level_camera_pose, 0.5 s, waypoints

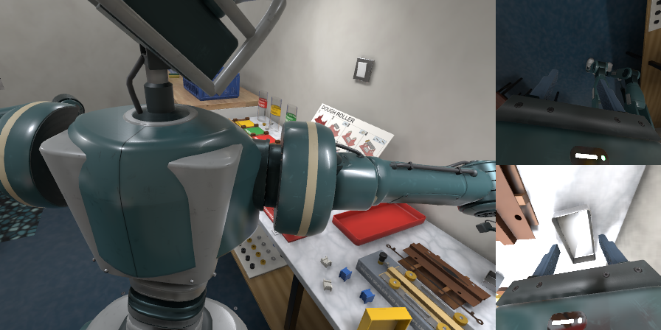R 707 567 446, 16 97 -19, 81 -1 59, 74. L -439 418 649, 0 100 0, 99 0 -11, 74. Base. Camera 597, 2 48 88, 100 -4 0
R677642361516597481581499559074 L390604412500600500599500489074 B500500500

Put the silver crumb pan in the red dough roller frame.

R678645361516597481580499559074
